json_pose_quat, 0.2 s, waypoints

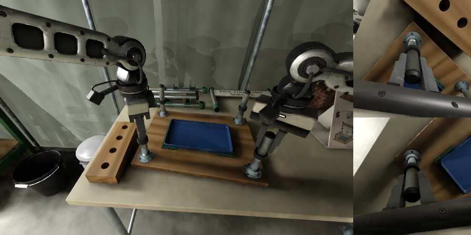R 329 -306 139, -1 1 -100, 80 61 0, 21. L 459 6 141, 0 0 -100, 99 12 0, 21. Base. Camera 125 -20 426, 78 -18 -60, -23 -97 0
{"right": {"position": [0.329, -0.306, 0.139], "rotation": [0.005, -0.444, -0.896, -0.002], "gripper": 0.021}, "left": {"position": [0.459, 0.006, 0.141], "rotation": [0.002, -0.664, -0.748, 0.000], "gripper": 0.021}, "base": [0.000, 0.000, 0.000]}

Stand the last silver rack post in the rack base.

{"right": {"position": [0.329, -0.306, 0.137], "rotation": [0.005, -0.444, -0.896, -0.003], "gripper": 0.000}, "left": {"position": [0.460, 0.006, 0.138], "rotation": [0.003, -0.663, -0.748, 0.002], "gripper": 0.000}}
